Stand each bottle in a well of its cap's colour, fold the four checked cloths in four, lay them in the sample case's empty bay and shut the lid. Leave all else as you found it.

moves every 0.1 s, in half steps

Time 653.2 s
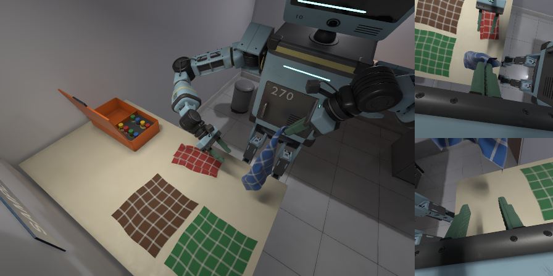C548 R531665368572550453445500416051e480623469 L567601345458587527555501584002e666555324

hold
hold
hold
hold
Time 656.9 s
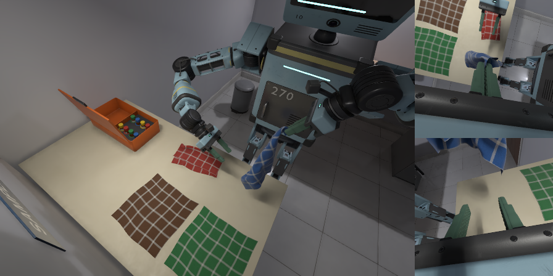C548 R531664368572549451444501417051e480623470 L566601345456586525551501586002e667554324

R502486508495512497500 L498500499500472500500
R502484508496512495500 L498498499500468500500
R503484511496512495500 L500500500500466500500
R501484510496514495500 L498500499500466500500e506464525
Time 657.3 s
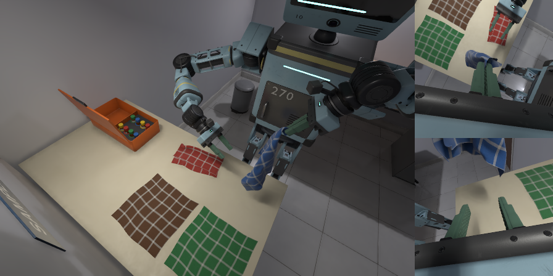C548 R531661370569545443436500423051e480621476 L566601345452586515530500596002e669549327

R501486510494514494500 L498500499500466500500
R501486510494514494500 L500500500500466500500
R501482510496514495500 L501498498497466501500
R504484509496514495500 L501500498500466500500
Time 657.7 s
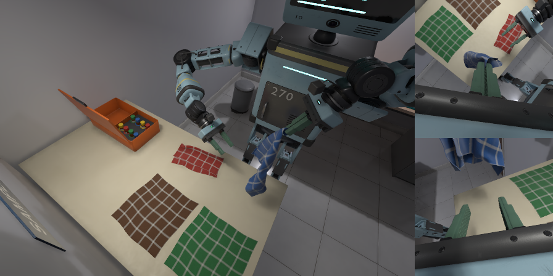C548 R532657372564541435428500430051e480619482 L566601344450586502505501600002e669541334

R502484508495514497500 L501500498500466500500e493472524
R501484510496514495500 L501500498500466500500e493482517
R501484510494514494500 L501502498500466500500e491488511
R501486510494514494500 L501500498500468500500e489492507
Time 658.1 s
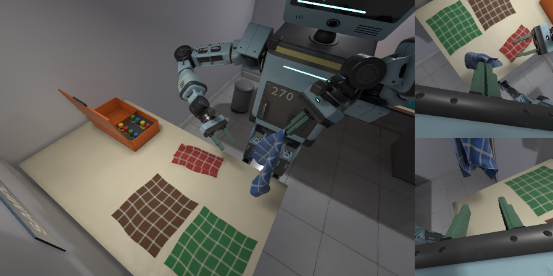C548 R532654374558536427421500438051e481616488 L566601344451586489479500598002e667537338

R501486510496512495500 L501500498500468500500e486492508
R500486507497510498500 L501498498500472500500e487496502
R501490505497510498500 L500500500500478500500
R500494504498508496500 L501502498500484500500
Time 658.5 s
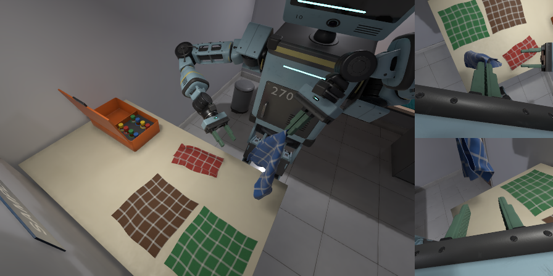C548 R532651376552532421416500445051e481614491 L566601344454586480460500592002e664535339

R501494503 L503500499500488500500
R501496503498502499500 L502500501500492500500
hold
hold
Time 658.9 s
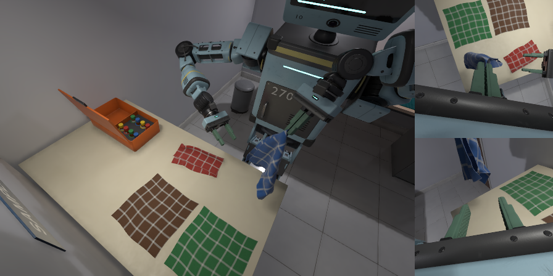C548 R532651377550531419415501447051e482613492 L567601344455586477455500589002e664534340

hold
hold
hold
hold
